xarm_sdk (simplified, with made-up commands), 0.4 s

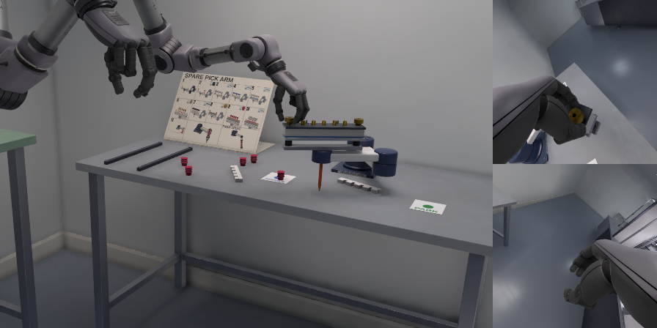R 480 -320 408, 1 0 -100, 100 -1 1, 32, tips 15 23 124, 23 71 125, 5 71 125, -11 40 66, -27 37 59. L 489 399 234, 0 -1 -100, -100 5 0, 30, tips 16 -24 124, 22 -69 125, 5 -70 125, -12 -42 59, -27 -39 55. Base. Camera 1105 -1107 564, -43 86 -28, 89 45 3
right.set_servo_cartesian([479.6, -320.3, 408.2, 179.7, -0.3, 89.6])
right.set_gripper_position(287)
right.move_thumb(14.9, 23.3, 123.9)
right.move_index(22.6, 70.9, 124.8)
right.move_middle(5.0, 70.6, 125.0)
right.move_ring(-11.3, 39.9, 65.8)
right.move_little(-27.0, 37.3, 59.2)
left.set_servo_cartesian([488.7, 399.1, 234.2, 179.7, -0.4, -93.0])
left.set_gripper_position(268)
left.move_thumb(15.5, -24.3, 123.8)
left.move_index(22.5, -69.1, 124.7)
left.move_middle(5.0, -70.1, 124.9)
left.move_ring(-11.6, -41.6, 59.5)
left.move_little(-27.4, -38.6, 54.7)
base.move(0.0, 0.0, 0.0)

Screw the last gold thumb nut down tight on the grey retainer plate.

right.set_servo_cartesian([479.9, -320.4, 408.3, 179.7, -0.3, 89.6])
right.move_thumb(14.9, 22.8, 123.9)
right.move_index(22.8, 70.1, 124.8)
right.move_middle(5.0, 70.8, 125.0)
right.move_ring(-11.5, 40.5, 65.2)
right.move_little(-27.1, 37.5, 59.1)
left.set_servo_cartesian([491.4, 399.7, 234.4, 179.9, 0.1, -47.1])
left.set_gripper_position(275)
left.move_thumb(15.5, -23.6, 123.8)
left.move_index(22.5, -70.2, 125.7)
left.move_middle(5.0, -70.2, 124.9)
left.move_ring(-11.5, -40.6, 66.2)
left.move_little(-27.4, -37.7, 58.9)
